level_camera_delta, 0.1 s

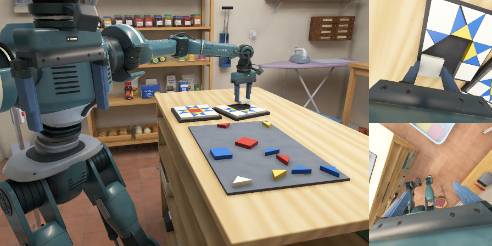R -174 123 416, 0 100 0, -54 0 -84, 110. L 264 328 1280, 0 100 1, -89 0 -46, 52. Base. Camera 376, -1 33 94, 100 2 0

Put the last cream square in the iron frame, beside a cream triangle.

L500506500500501500493 B500500500
